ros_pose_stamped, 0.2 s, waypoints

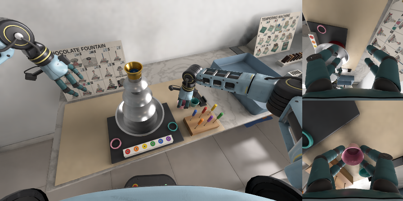R 518 -201 63, 0 0 -100, 96 -27 0, 34, tips 18 -25 131, 19 25 131, -19 23 130, -19 -23 130. L 483 279 279, 11 -23 -97, 91 42 0, 65, tips 18 40 131, 19 -41 131, -19 -40 131, -19 40 131. Base. Head -3 54. Camera 128 -3 641, 59 -3 -81, -5 -100 0
right_pose: {position: {x: 0.5175, y: -0.2008, z: 0.0634}, orientation: {x: 0.797, y: 0.604, z: -0.002, w: 0.001}}
right_gripper: {position: 0.0339}
right_thumb: {thumb_x: 0.0185, thumb_y: -0.0249, thumb_z: 0.1305}
right_index: {index_x: 0.0186, index_y: 0.0252, index_z: 0.1308}
right_middle: {middle_x: -0.0186, middle_y: 0.0229, middle_z: 0.1300}
right_ring: {ring_x: -0.0186, ring_y: -0.0226, ring_z: 0.1299}
left_pose: {position: {x: 0.4834, y: 0.2794, z: 0.2790}, orientation: {x: 0.534, y: 0.836, z: -0.070, w: 0.109}}
left_gripper: {position: 0.0646}
left_thumb: {thumb_x: 0.0183, thumb_y: 0.0402, thumb_z: 0.1311}
left_index: {index_x: 0.0186, index_y: -0.0406, index_z: 0.1312}
left_middle: {middle_x: -0.0186, middle_y: -0.0396, middle_z: 0.1309}
left_ring: {ring_x: -0.0186, ring_y: 0.0395, ring_z: 0.1307}
base: {forward: 0.0000, left: 0.0000, turn_left: 0.000}
head: {pan: -0.047, tilt: 0.941}

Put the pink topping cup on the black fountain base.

right_pose: {position: {x: 0.5089, y: -0.1857, z: 0.1462}, orientation: {x: 0.794, y: 0.608, z: 0.001, w: 0.002}}
right_gripper: {position: 0.0182}
right_thumb: {thumb_x: 0.0185, thumb_y: -0.0163, thumb_z: 0.1285}
right_index: {index_x: 0.0186, index_y: 0.0112, index_z: 0.1268}
right_middle: {middle_x: -0.0186, middle_y: 0.0124, middle_z: 0.1273}
right_ring: {ring_x: -0.0186, ring_y: -0.0120, ring_z: 0.1271}
left_pose: {position: {x: 0.4827, y: 0.2798, z: 0.2792}, orientation: {x: 0.534, y: 0.836, z: -0.070, w: 0.109}}
left_thumb: {thumb_x: 0.0183, thumb_y: 0.0400, thumb_z: 0.1311}
left_index: {index_x: 0.0186, index_y: -0.0407, index_z: 0.1313}
left_middle: {middle_x: -0.0186, middle_y: -0.0398, middle_z: 0.1309}
left_ring: {ring_x: -0.0186, ring_y: 0.0397, ring_z: 0.1307}
base: {forward: -0.0002, left: 0.0002, turn_left: -0.001}
head: {pan: -0.049, tilt: 0.941}
